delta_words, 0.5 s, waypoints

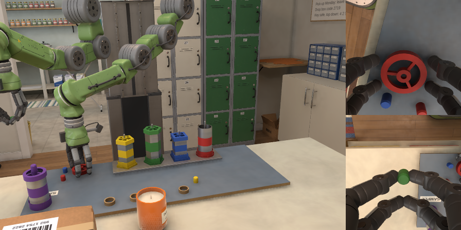R -518 268 877, 0 100 0, 97 0 24, 9, tips 18 -12 146, 18 13 146, -18 6 145, -18 -6 145. L -325 448 886, 0 100 0, 52 0 -85, 58, tips 18 37 147, 18 -37 147, -18 -37 146, -18 37 146. Base. Camera 1335, -1 30 96, 100 3 0

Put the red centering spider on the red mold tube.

R ccw 1 close 9t500510496i500486494m500488494r500512494 L right 2 tipaway 0 close 10t500495500i500505500m500505500r500495500 B500500500
